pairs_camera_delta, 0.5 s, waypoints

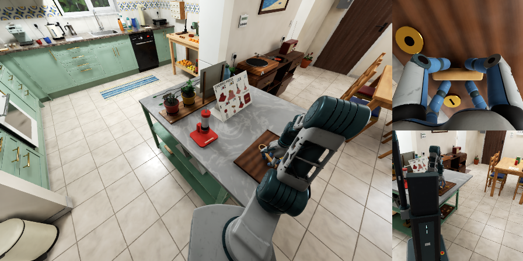R 457 178 802, 0 68 73, 46 -65 60, 49, tips 0 -33 157, 32 0 158, 0 35 157, -34 0 157. Base. Camera 753, 0 -68 -74

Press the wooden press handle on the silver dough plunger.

position x=+1 y=+2 z=+2 rotation rx=+0.1 ry=+0.1 rz=-0.1 grip=-16 thumb thumb_x=+0 thumb_y=+10 thumb_z=+0 index index_x=-11 index_y=+0 index_z=-1 middle middle_x=+0 middle_y=-8 middle_z=+0 ring ring_x=+9 ring_y=+0 ring_z=+0 | base forward=+0 left=+0 turn_left=+0.0
